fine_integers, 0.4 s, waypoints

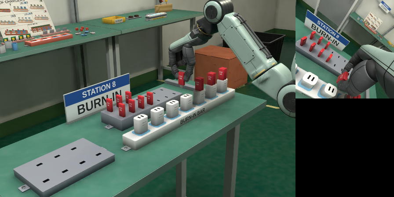R 509 -116 152, 1 0 -100, 93 -36 1, 8, tips 19 36 148, 21 74 150, 8 54 76, -14 51 68. Camera 119 976 540, 40 -84 -38, -91 -42 -3
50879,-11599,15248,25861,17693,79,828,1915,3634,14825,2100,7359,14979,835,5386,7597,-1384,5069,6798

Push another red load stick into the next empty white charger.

48650,-11593,13493,25916,17688,-11,0,2054,5236,14365,2319,5832,14483,832,5388,7587,-1382,5037,6834
